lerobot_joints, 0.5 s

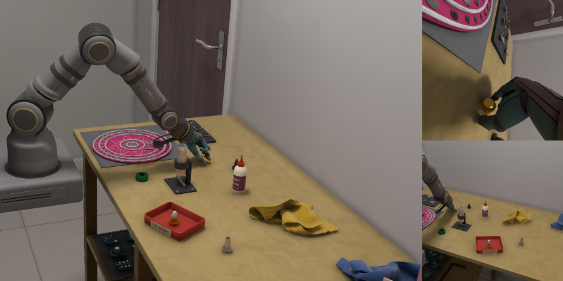R joints 24 35 22 113 -16 -13 -54, 576 -14 813, 43 -39 -81, 67 74 0, 16, tips 13 20 105, 13 59 105, 5 36 62. Torso joints 488. Base. Camera -148 -1574 1618, 39 83 -39, 91 -40 7
{"j1.pos": 23.9, "j2.pos": 34.8, "j3.pos": 22.2, "j4.pos": 113.1, "j5.pos": -15.9, "j6.pos": -13.5, "j7.pos": -53.9, "grip.pos": 19, "thumb_x.pos": 12.5, "thumb_y.pos": 19.6, "thumb_z.pos": 104.6, "index_x.pos": 13.0, "index_y.pos": 59.2, "index_z.pos": 105.4, "middle_x.pos": 5.5, "middle_y.pos": 36.3, "middle_z.pos": 62.2, "t1.pos": 487.5, "forward.pos": 0.0, "left.pos": 0.0, "turn_left.pos": 0.0}

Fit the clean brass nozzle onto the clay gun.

{"j1.pos": 47.6, "j2.pos": 50.5, "j3.pos": 49.6, "j4.pos": 96.9, "j5.pos": -22.8, "j6.pos": 18.4, "j7.pos": -51.5, "grip.pos": 20, "thumb_x.pos": 12.7, "thumb_y.pos": 19.4, "thumb_z.pos": 104.7, "index_x.pos": 13.0, "index_y.pos": 59.1, "index_z.pos": 105.4, "middle_x.pos": 5.5, "middle_y.pos": 36.4, "middle_z.pos": 62.4, "t1.pos": 487.5, "forward.pos": 0.1, "left.pos": 0.0, "turn_left.pos": 0.0}
